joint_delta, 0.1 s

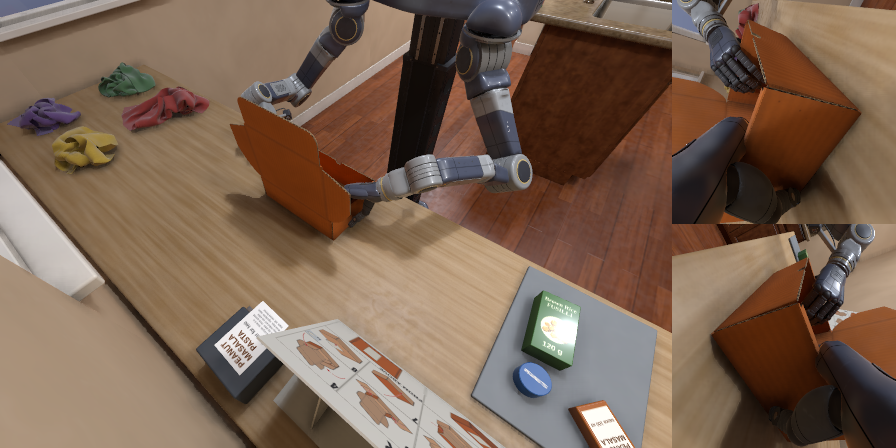R joints 57 41 -66 97 79 -70 -81, 505 -127 22, 49 20 -85, -5 98 20, 5, tips 15 37 124, 22 57 124, 4 57 125, -13 58 122, -27 61 109. L joints 54 47 -70 95 78 -66 -79, 518 118 19, 50 -13 -85, 8 99 -10, 5, tips 14 -31 124, 20 -50 124, 5 -51 124, -13 -51 122, -28 -53 109. Torso joints 532. Base. Camera 922 413 638, -47 -39 -79, -61 79 -2

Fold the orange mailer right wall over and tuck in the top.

R500482488495480517483504t500498500i500503500m500503500r500503500l500503500 L506487521459572483420504t500503500i500498500m500497500r500497500l499498500 T499
